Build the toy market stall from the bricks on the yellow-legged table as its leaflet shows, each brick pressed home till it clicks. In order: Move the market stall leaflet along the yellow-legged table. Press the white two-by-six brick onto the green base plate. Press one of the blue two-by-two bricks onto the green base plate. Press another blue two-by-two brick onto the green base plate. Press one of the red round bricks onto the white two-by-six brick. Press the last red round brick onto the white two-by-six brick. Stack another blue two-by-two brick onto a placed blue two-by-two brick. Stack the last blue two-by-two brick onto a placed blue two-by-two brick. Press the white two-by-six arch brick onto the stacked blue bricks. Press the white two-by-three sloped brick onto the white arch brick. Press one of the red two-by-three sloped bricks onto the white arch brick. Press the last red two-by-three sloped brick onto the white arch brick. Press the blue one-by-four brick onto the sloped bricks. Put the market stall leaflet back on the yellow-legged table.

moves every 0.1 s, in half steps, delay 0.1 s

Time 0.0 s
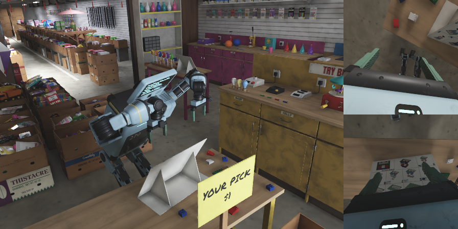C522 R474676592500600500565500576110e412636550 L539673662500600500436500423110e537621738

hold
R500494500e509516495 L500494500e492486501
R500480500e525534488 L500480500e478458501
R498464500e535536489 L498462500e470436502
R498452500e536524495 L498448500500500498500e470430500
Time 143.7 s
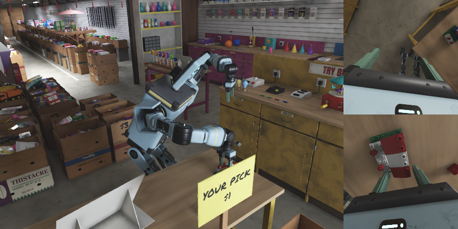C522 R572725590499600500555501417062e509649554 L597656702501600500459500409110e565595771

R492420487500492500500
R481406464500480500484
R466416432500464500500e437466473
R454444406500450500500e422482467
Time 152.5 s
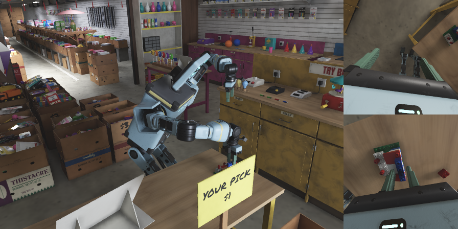C522 R581719592500600500556500417030e515647559 L597656702501600500459500409110e565595771

R488400471510500499514
R481392456516498498500e450462475
R473394443522498497500e439468471
R466398436526498498500
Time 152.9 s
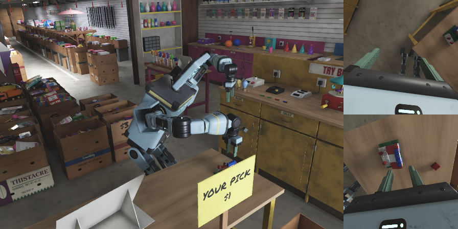C522 R579699586501600507557505418044e507639555 L597656702501600500459500409110e565596771

R458406431528498498500
R449414431530498498500
R439418430534500497500
R430422433536498497500
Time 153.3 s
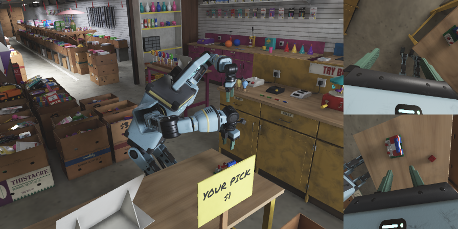C522 R569676570504595530558523422044e489637547 L597656702501600500459500409110e565595771

R420432439536498497500
R413440444536498497500
R414454452534498499500e440506489
R422470465528498500500
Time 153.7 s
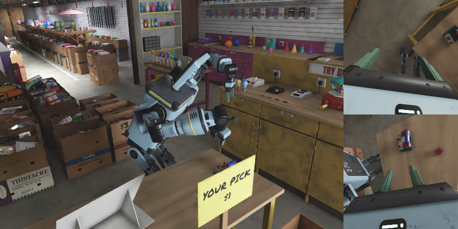C522 R551661557506583555560541431044e475639543 L597656702501600500459500409110e565596771

R442488478520498499500
R466504489512498500500
R485512494
hold
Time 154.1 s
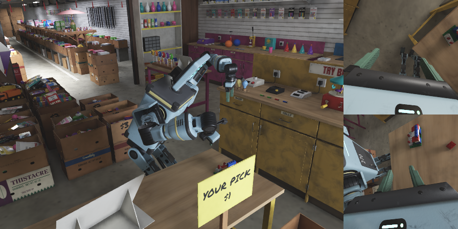C522 R540659552506575565561549438044e469641542 L597655702501600500459500409110e565596771

R500502500500500500500
hold
hold
hold
B499498500
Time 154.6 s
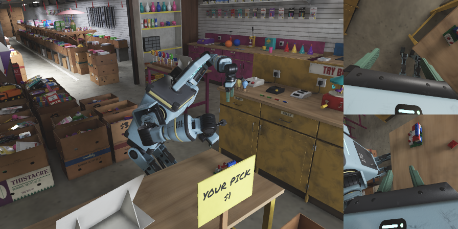C522 R540660552506575566561549438044e469642542 L597656702501600500459500409110e565596771

B497494500
R498500498 B495491500
B493489500
B492486500
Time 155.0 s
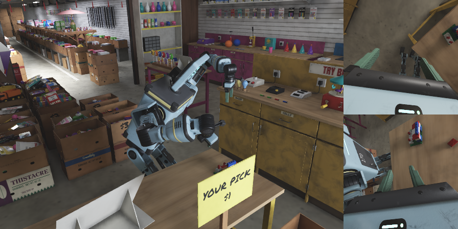C522 R537660550506575566561550438044e465642540 L594656699501600500459500409110e562596769

B490484500
B489481501
B488479501
B486476500
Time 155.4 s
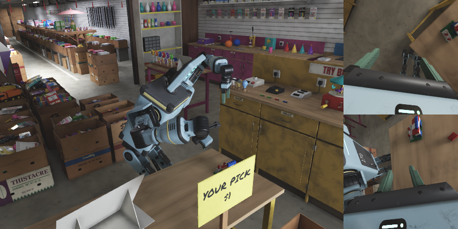C522 R531660546506575566561549438044e460642536 L588656695501600500459500409110e556596765

B485474500
B484472500
B483470500
B481468500
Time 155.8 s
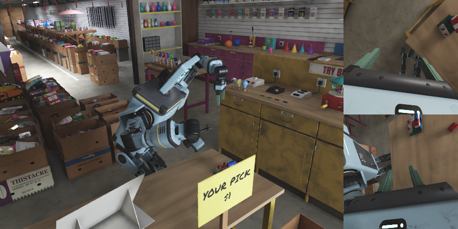C522 R518660537506575566561549438044e447642526 L576656686501600500459500409110e543596755

B480467500
B480465500
B479464500
B478463500
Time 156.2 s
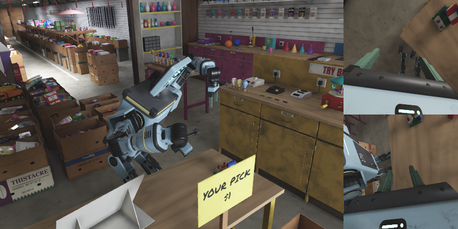C522 R504660526506575566561549438044e433642516 L561656676501600500459500409110e529596745

B478462500
B478461501
B477460501
B477460500
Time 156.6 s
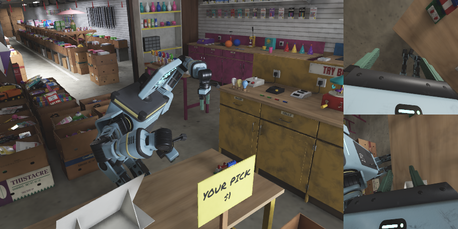C522 R490660517506575566561549438044e421642508 L547656667501600500459500409110e517596737

B477460500
B477460500
B477460500
B477461500
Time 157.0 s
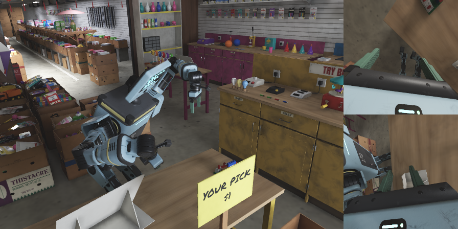C522 R472660503506575566561549438044e401642493 L529656653501600500459500409110e496596722

B477462500
B478463500
B479463500
B480464501
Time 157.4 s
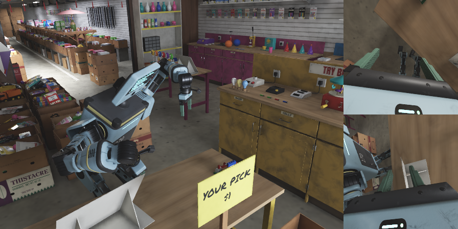C522 R456660493506575566561549438044e385642482 L514656643501600500459500409110e481596711

B480466501
B481468500
B482470500
B483471500
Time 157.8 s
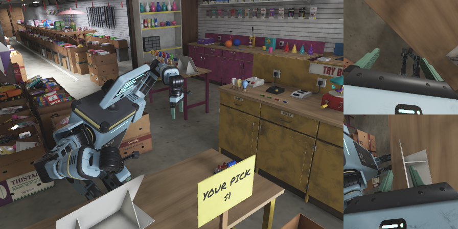C522 R443660483506575566561549438044e372642473 L500656633501600500459500409110e467596702

B485473500
B486476500
B487478500
B488480500
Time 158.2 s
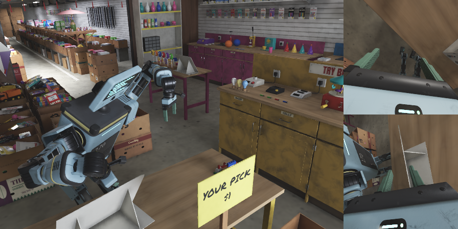C522 R433660476506575566561549438044e362642466 L490656626501600500459500409110e457596695

B490483500
B492486500
B493488500
B495491500
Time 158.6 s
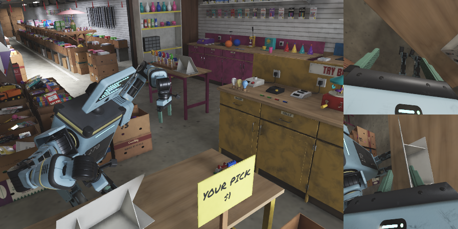C522 R427660471506575566561549438044e356642461 L484656621501600500459500409110e451596690

B497494500
B498497500
hold
hold
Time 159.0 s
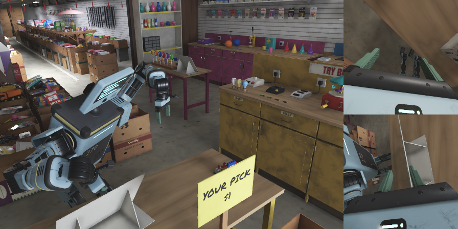C522 R425660470506575566561550438044e354642460 L482656620501600500459500409110e450596689

hold
hold
R500502498
R500508500
R500528500
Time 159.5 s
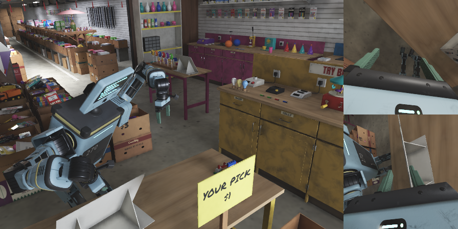C522 R425661470506575566561549438044e354642460 L482656620501600500459500409110e450596689

R500548498
R500554498
R498548498
R498534498
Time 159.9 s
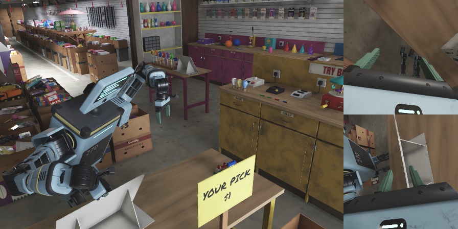C522 R425669470505575566561550438044e353645459 L482656620501600500459500409110e450596689

R500520500
hold
R500502500
hold
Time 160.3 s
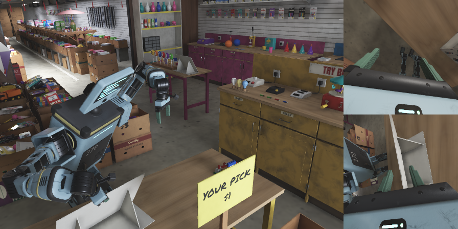C522 R425674470505575566561549438044e352647459 L482656620501600500459500409110e450596689

hold
R498504502
R495510509500502500500
R492518515
R491524522500502500500
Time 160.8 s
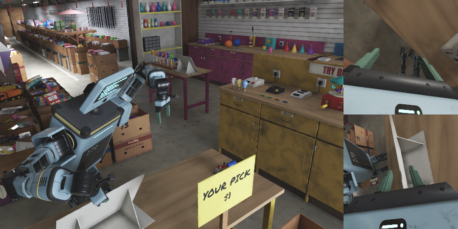C522 R424676472506575566561549438044e349648459 L482656620501600500459500409110e450596689

R494530525
R500532528
R504530526
R503524520
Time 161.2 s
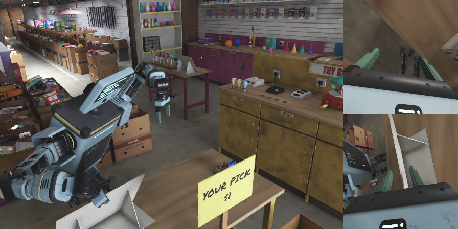C522 R424682477506575565560549437044e347650459 L482656620501600500459500409110e450596689

R500516512
R501508508
R501504504
hold
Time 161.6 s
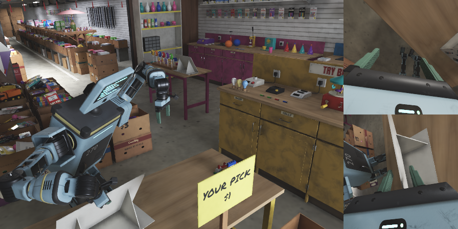C522 R424685479506575566560549437044e346651459 L482656620501600500459500409110e450596689

hold
R500500500500502500460
R500500500500502500460
R500500500500500500460
hold
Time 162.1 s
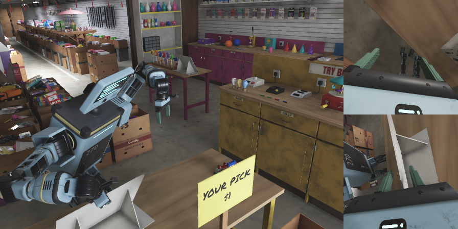C522 R424685479507575565560550437044e346651459 L482656620501600500459500409110e450596689

hold
R500500500500500500469
hold
hold
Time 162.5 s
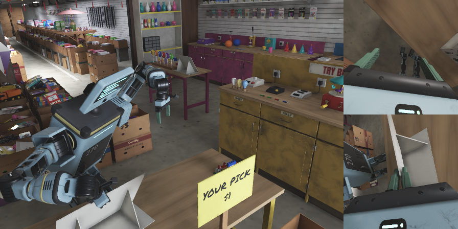C522 R424685479506575566560550437003e346651459 L482656620501600500459500409110e450596689

R500498500
R500488500
R502478502
R519476517e518486501
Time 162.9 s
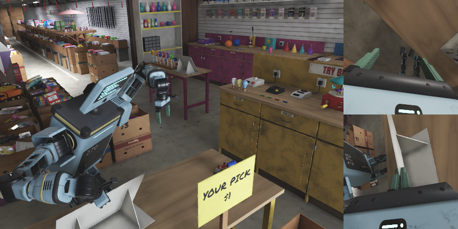C522 R424684479506575566560550437003e346651459 L482656620501600500459500409110e450596689

R538480537e533486501
R552488553e547488501
R559496560502500502500e551492503
R562496564e555488506
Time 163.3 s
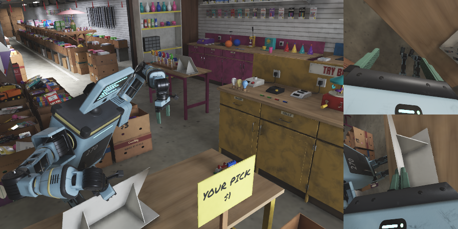C522 R431681486507575565560549437003e352648459 L482656620501600500459500409110e450596689

R562498564e560490507
R562498564e562490511
R564498563e567488514
R564498561
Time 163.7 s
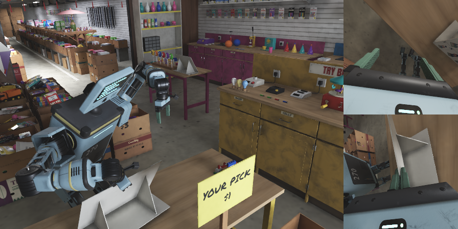C522 R445680500507575566560550437003e365646461 L482656620501600500459500409110e450596689

R562496562
R560498562
R562498564
R564500563
